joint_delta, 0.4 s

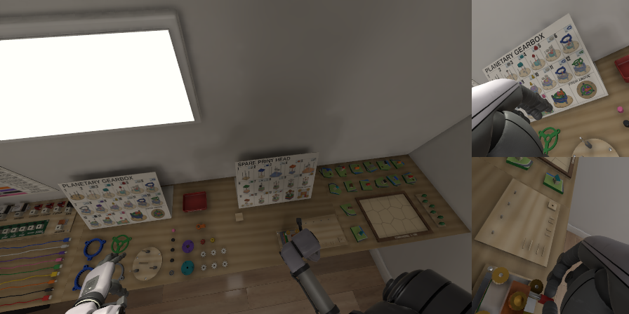R joints -36 -3 115 -19 -92 125, 142 -315 103, 15 24 -96, -56 -78 -28, 0, tips 16 36 108, 21 54 109, 5 45 64, -12 42 57, -28 39 52. L joints -19 19 133 11 -76 13, 369 320 271, 0 0 -100, -100 0 0, 96, tips 15 12 123, 26 -105 124, 5 -106 125, -16 -106 122, -40 -102 103. Torso joints 763. Base. Head -28 58. Camera 221 -32 961, 47 -25 -85, -47 -88 0

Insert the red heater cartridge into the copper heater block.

R505501498501497500501t501503499i500495497m500500500r500499501l500499501 L500500500500500500500
